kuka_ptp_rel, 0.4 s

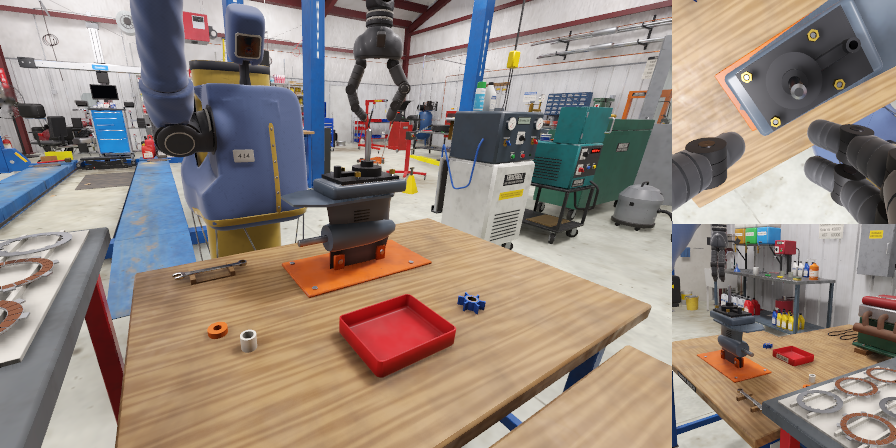R joints 147 5 -107 101 -65 53 -44, 564 171 390, -1 0 -100, -59 -81 1, 46, tips 0 -41 177, 15 27 178, -15 27 178. Torso joints 443. Camera 1212 -310 384, -81 48 -33, 50 87 2

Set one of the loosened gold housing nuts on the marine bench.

PTP_REL {A1 -3.75, A2 -0.92, A3 3.57, A4 0.40, A5 -2.91, A6 -3.13, A7 31.06}
GRIP(17.0)
SET_thumb({thumb_x 0.0, thumb_y 16.4, thumb_z 0.1})
SET_index({index_x 0.0, index_y -4.8, index_z 0.1})
SET_middle({middle_x 0.0, middle_y -4.8, middle_z 0.1})
